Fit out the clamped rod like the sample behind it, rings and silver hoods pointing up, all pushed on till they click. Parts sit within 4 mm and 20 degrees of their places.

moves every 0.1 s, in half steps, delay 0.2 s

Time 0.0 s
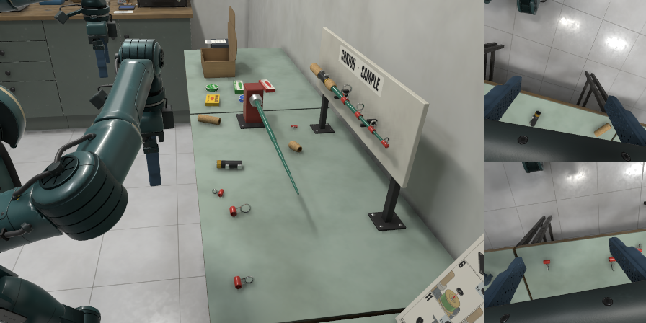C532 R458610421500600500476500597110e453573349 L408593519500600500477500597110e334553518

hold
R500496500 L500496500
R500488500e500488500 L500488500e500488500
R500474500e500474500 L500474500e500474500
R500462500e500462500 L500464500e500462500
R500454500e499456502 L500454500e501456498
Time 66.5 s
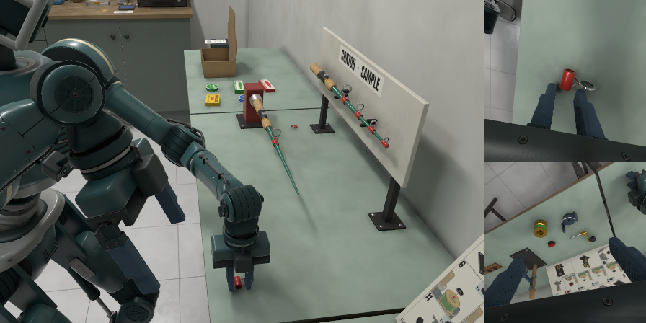C532 R478591344538592495511501599110e405576305 L501671400499600500599501516024e466622466

hold
hold
L500502500500500500497
L501500498
hold
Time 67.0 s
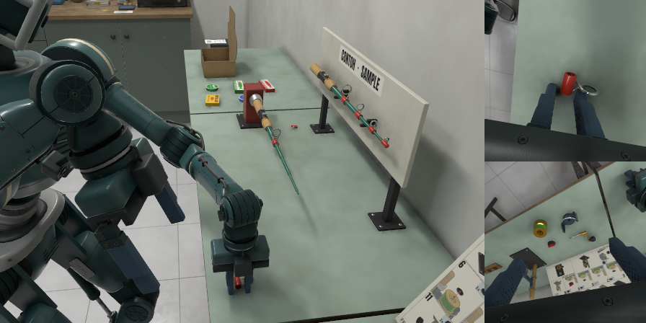C532 R478591344539592495511501599110e405576305 L501672400499600500599501516025e465623466

L501500498500500500497
hold
L500500500498500499497
hold
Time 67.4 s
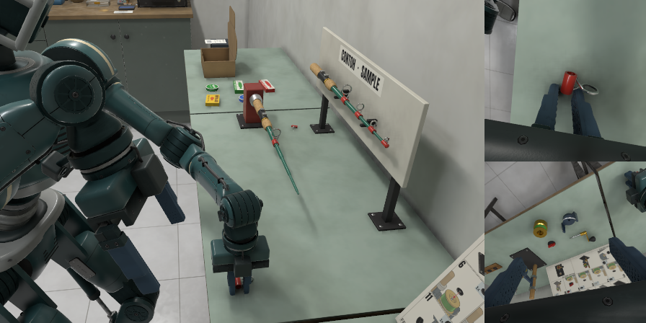C532 R478591344538592495511501599110e405576305 L501672400499600500599501516018e465623466

L502500501500500500497
hold
hold
hold
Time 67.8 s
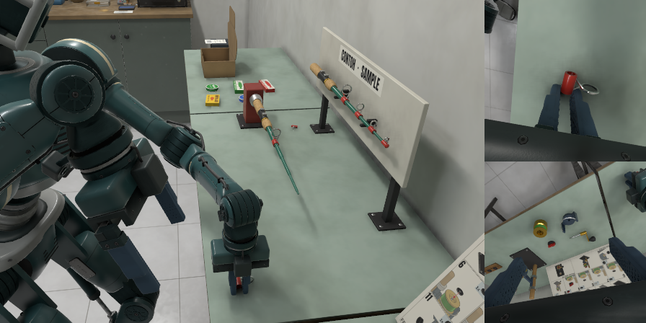C532 R478591344538592495511501599110e405576305 L501672400499600499599501516014e465623466

L507478506502500494493
L514458515503500484493
L530460527505500470493
L543472539507500456500
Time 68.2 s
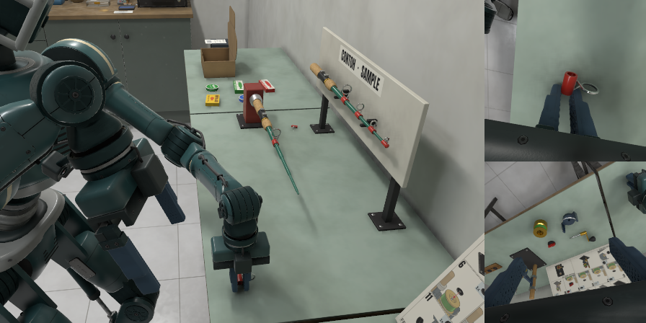C532 R478591344538592495511501599110e405576305 L502669401503600500599497516013e466623466

L550478544508500450500
L552478544509500448500
L551476546509500448500
L549474546507500448500
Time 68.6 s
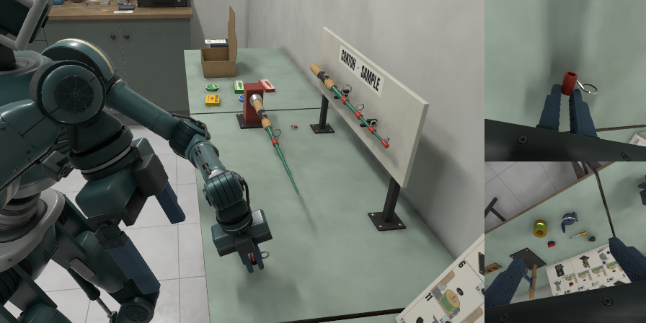C532 R478591344538592495511501599110e405576305 L511663409535594505592465515013e469623476

L549474546506500450500
L549474546508500450500
L547472545509500448500e509490540
L545472544507500448500
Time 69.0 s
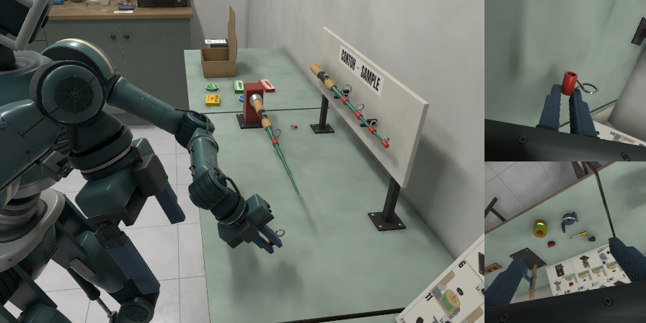C532 R478591344538592495511501599110e405576305 L522657420568573510572431512013e471622486

L545470544507500448500
L543470544509500448500
L541470545508500450500
L537472544507500454500
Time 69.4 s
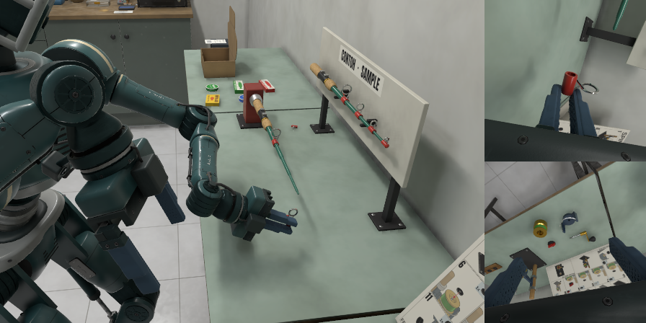C532 R478591344538592495511501599110e405576305 L532651429590540514540408507013e472621495

L525480543504500466500
L514488539502500478500e499494527
L503494524
L500498508501498498500
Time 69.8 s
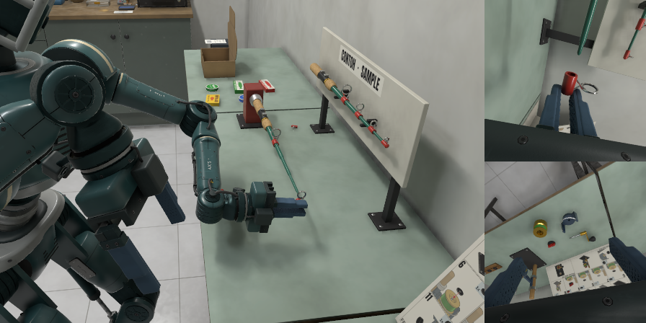C532 R478591344538592495511501599110e405576305 L539646439598511515511401503013e472621501

L500500500
hold
L500500500
hold
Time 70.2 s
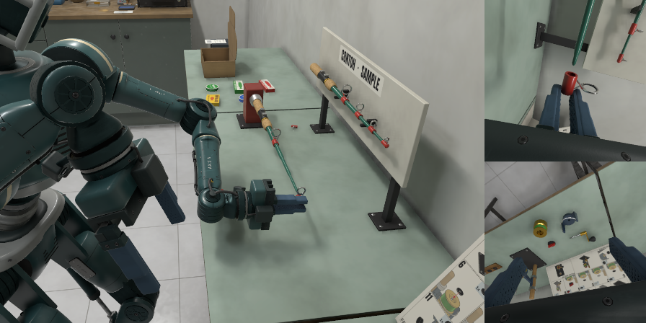C532 R478591344538592495511501599110e405576305 L539645441598508516508400503013e472620503

L499500504501500498500
L499500512502502492500
L498502520503502490500
R500500500 L496502528501500490500
L494500542
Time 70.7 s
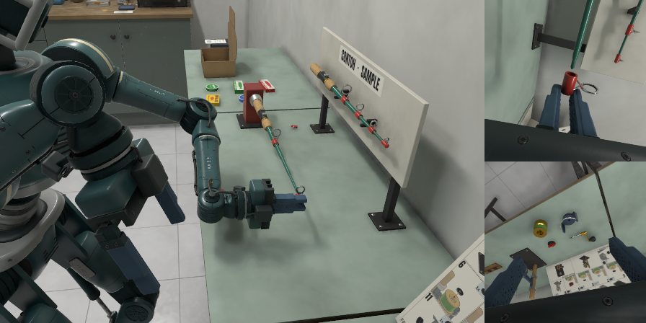C532 R478591344538592495511501599110e405576305 L539645443599505515505400501013e472620504

L490500564501498496500
L491500583e489486566
L488500571
L491498552
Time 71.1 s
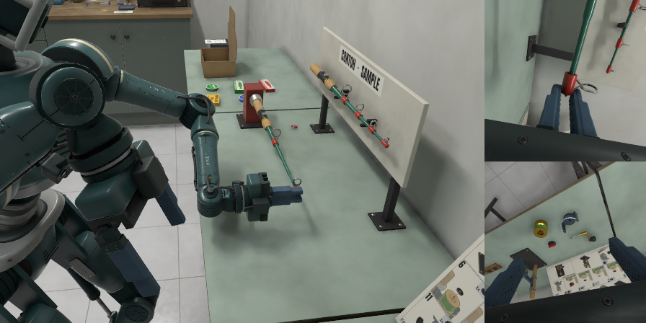C532 R478591343538592495511500599110e405576305 L537645453599500515500400501013e470620512

L496500536
L495500530500500500500
L497500526
L497500518
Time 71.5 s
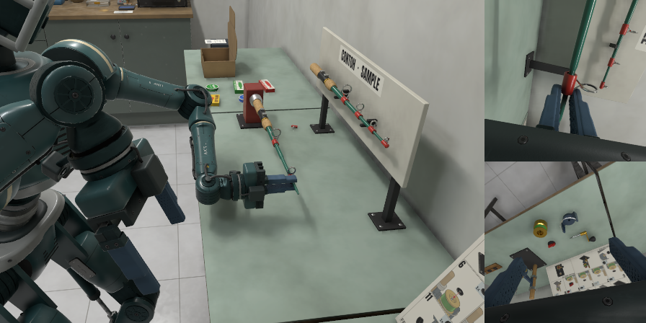C532 R478591344538592495511501599110e405576305 L536645464599500516500400501013e467618523

hold
L499500502
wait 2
L495500524
L492500548
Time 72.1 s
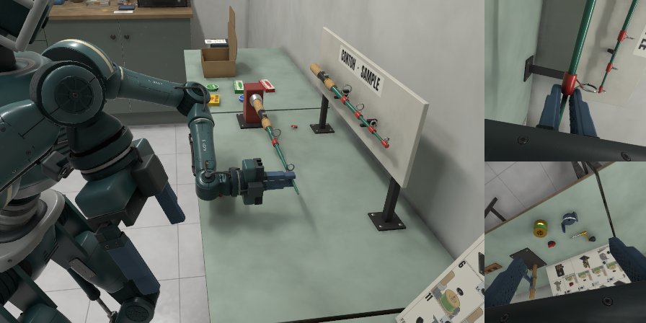C532 R478591344538592495511501599110e405576305 L535645467599500516500400501013e466617527

L489500568e476480553
L486500575
L490500564
L492500548
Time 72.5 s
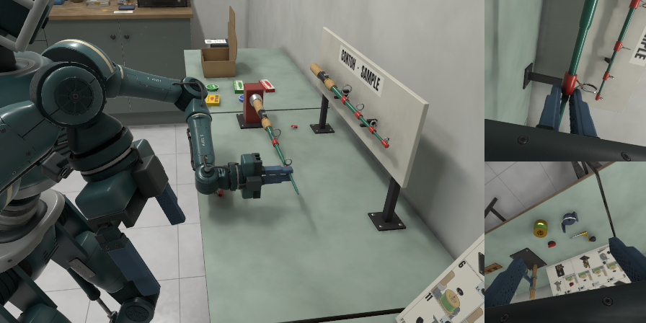C532 R478591344538592495511501599110e405576305 L534645476599500516500400501013e462615534

L496500536
L496500534
L495500544
L493500552
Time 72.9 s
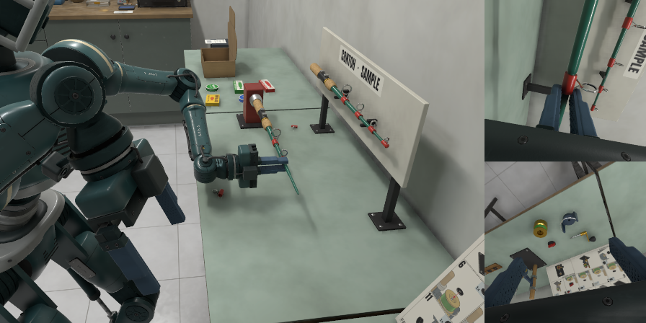C532 R478591343538592495511500599110e405576305 L532645485599501514500400501013e457612542

L493500552
hold
hold
L498500537
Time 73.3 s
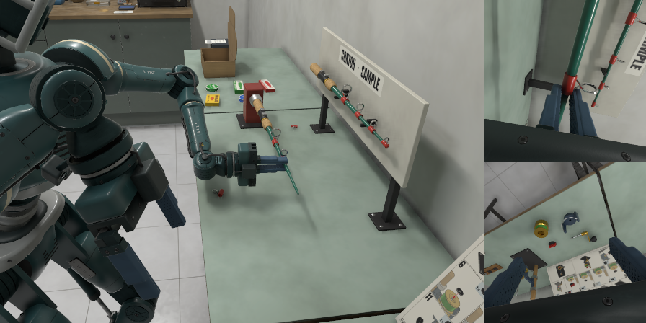C532 R478592342538592496511500599110e405576304 L532645485600501509501400501013e455611545

L500500521e513502485
L500500506
L501500496
L501500496
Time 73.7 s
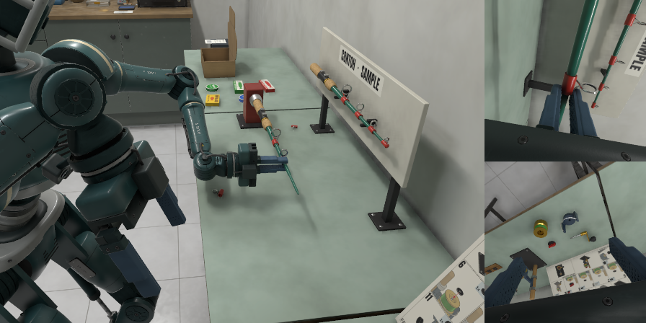C532 R478591343538592496511500599110e405576305 L532645485599501511501400501013e456611543

hold
hold
L499500496500500500515
hold
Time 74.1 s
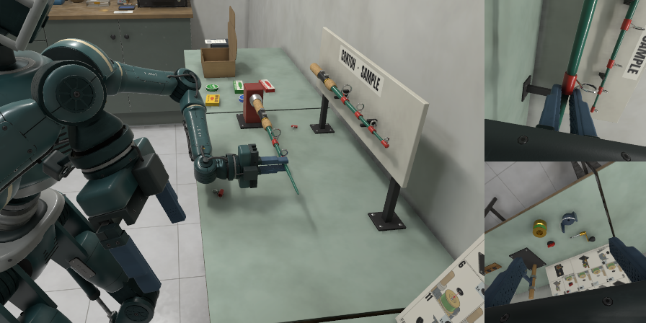C532 R478591344538592495510501599110e405576305 L533645485599500516500400501013e458613541

hold
hold
hold
hold
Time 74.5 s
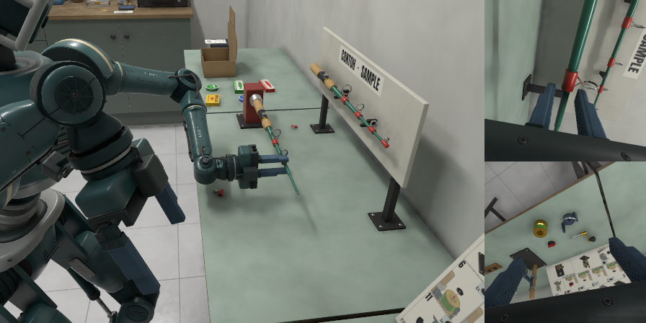C532 R478591344538592495511501599110e405576305 L533645484599500516500400501028e458613541

L486500498498500501500
L458498494496500501500
L440494491484500506500
L440490491465498513500
L447486495453496518500e484494520
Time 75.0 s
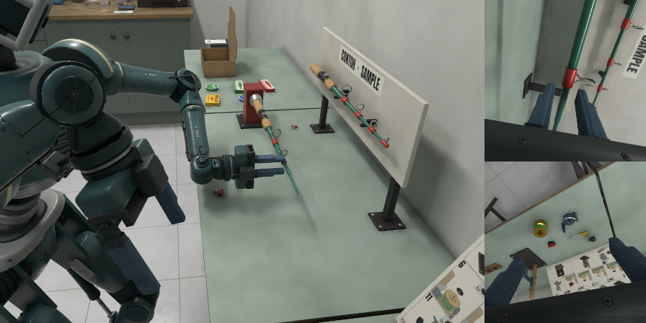C532 R478591344538592495511501599110e405576305 L528645484599501516501400502028e457613541

L453490497451494519500e486492519
L461492499451490519503e487496517
L468498503451488519500e485498516
L472502509451486519500e482496518
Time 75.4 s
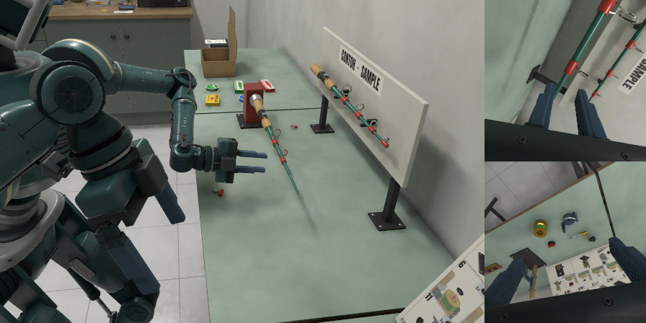C532 R478591344538592495511501599110e405576305 L516642482597517515512406533028e454613545

L474504511451484519500e482496520
L476504510451482519500e482496520
L478506512453480520500e483494516
L478508512455478520500
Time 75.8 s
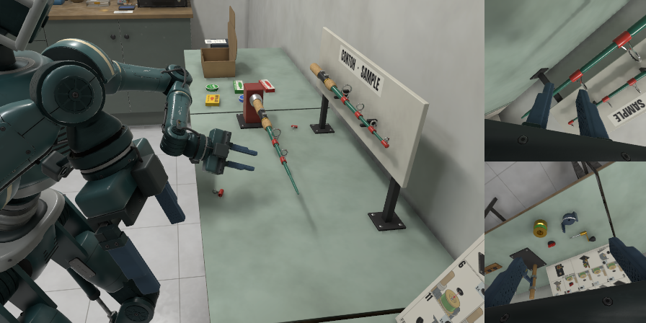C532 R478591344538592495511501599110e405576305 L510642484592537515518428567031e450612549

L476506512457476521500
L476506512458474521500
L476506512458472521500
L476506512459470519500
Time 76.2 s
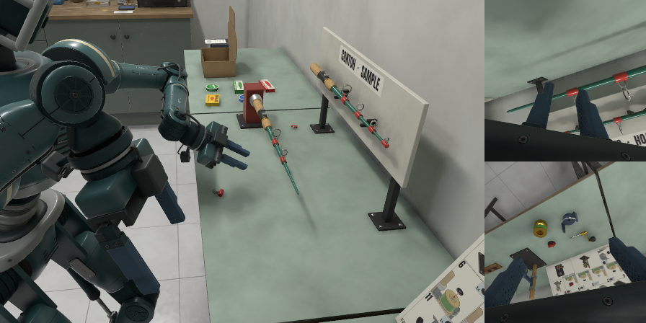C532 R478591344538592495511501599110e405576305 L504644486582555513514458590031e446611553

L476504512463468520500
L476504510464466523500
L476504512465464521500e491488510
L476508512467462522500e491488510
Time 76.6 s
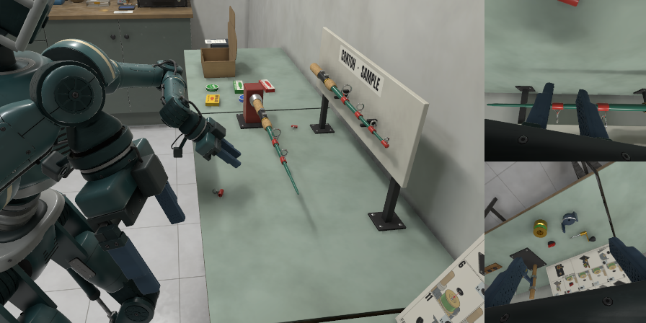C532 R478591344538592495511501599110e405576305 L499645489570571511496488599031e443610555

L479508508469462522500
L484512506471460523503
L486514504472458523500
L489516503474458524500
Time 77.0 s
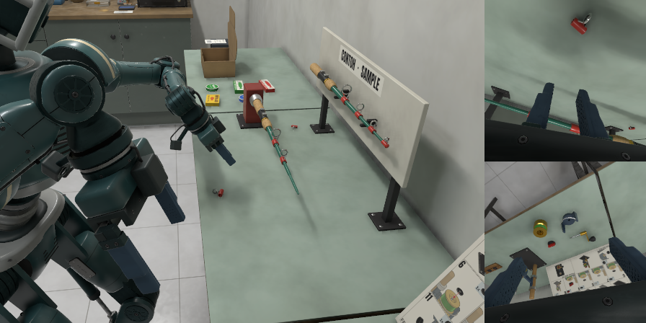C532 R478591344539592495511501599110e405576305 L494646491554583509468511594031e441608557

L491518502477458522500
L494520498481456524500
L494520498483454524500
L494520498483454524500
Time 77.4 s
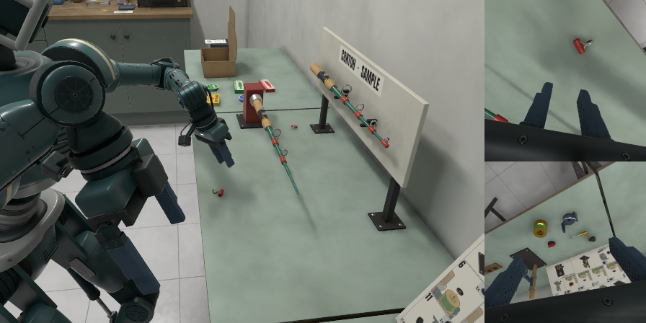C532 R478591344538592495511501599110e405576305 L491649491537593506438520576034e442610556

L494520500485454525500
L494518500489454524500e512508489
L492520498491454524500e512508489
L494524498494462521500
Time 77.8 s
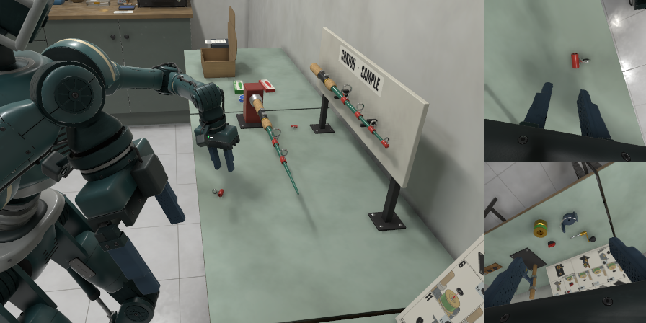C532 R478591344538592495511501599110e405576305 L490654491517599503413514546034e444613554

L496528501496474513500
L498524499498486508500
L500512500
hold
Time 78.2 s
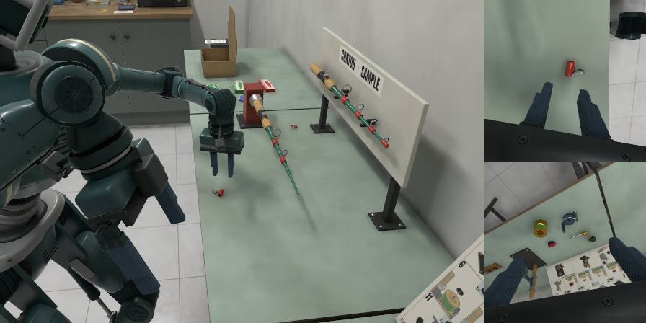C532 R478591344538592495511501599110e405576305 L488659491501600500402501519034e445615552

hold
L500500500
L500510500500500500497
L498526501
L498538501500502500494
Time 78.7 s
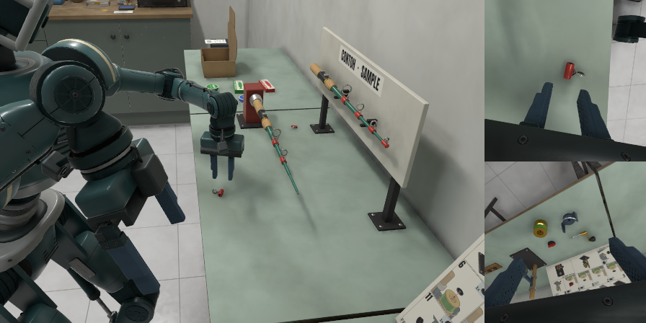C532 R478591344538592495511501599110e405576305 L488661491500600500402500517034e445616551

L498544501
L498542501500500500497
L498530499
L500516500
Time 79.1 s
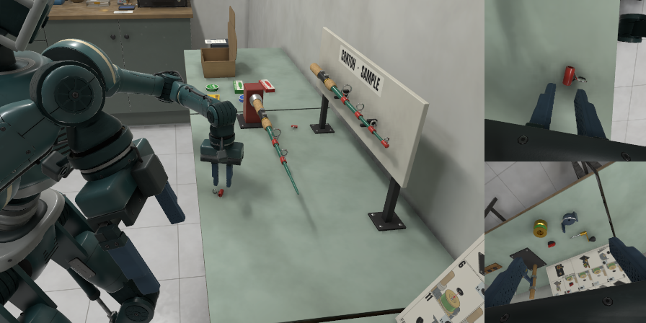C532 R478591344538592495511501599110e405576305 L488668491500600500402500518026e444618551

L500508500
hold
hold
L500502500500498500497
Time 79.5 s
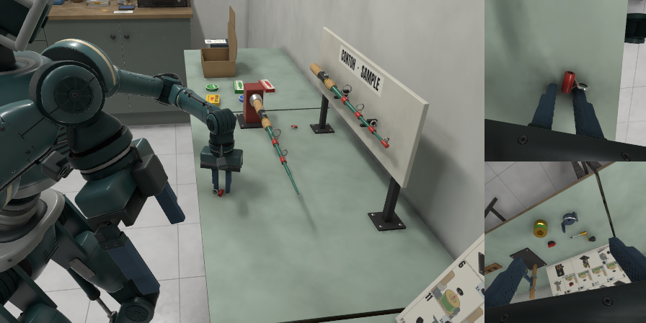C532 R478591344539592495511501599110e405576305 L488672491500600500402500518023e443619551

L500500500
L501500498501498498497
hold
L500500500500500500497
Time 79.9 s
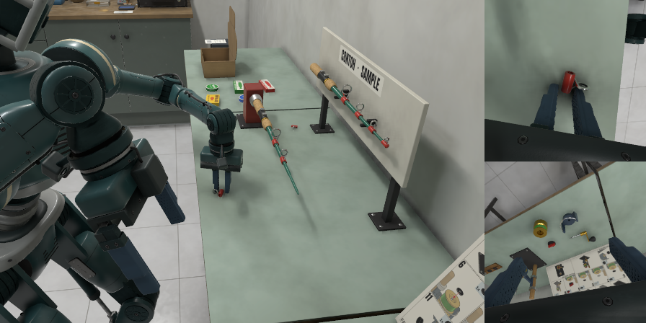C532 R478591344538592495511501599110e405576305 L488672491500600500401500516017e443619551

hold
L500500500500500500497
hold
L500500500500500500497
